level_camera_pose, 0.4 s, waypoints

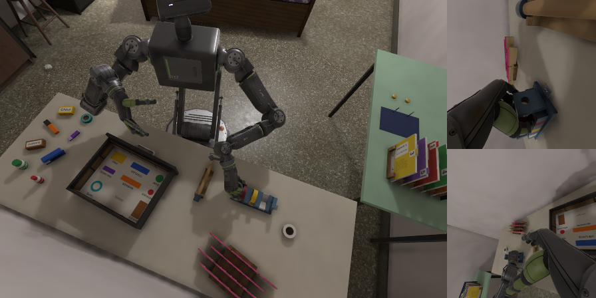R -230 671 424, 97 15 -18, -23 38 -90, 96, tips 15 -12 123, 21 106 124, 4 106 125, -13 107 122, -28 104 102. L 137 973 236, 73 63 -28, 36 0 93, 34, tips 15 -13 124, 15 -80 125, 6 -45 63, -10 -43 56, -22 -42 51. Base. Camera 1024, 5 91 42, 100 -5 0
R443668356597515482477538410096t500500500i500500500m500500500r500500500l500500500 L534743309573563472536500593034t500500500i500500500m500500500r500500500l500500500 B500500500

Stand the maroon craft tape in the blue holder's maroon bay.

L534743309573563472536500593036t500502500i500498500r500501500l501501500
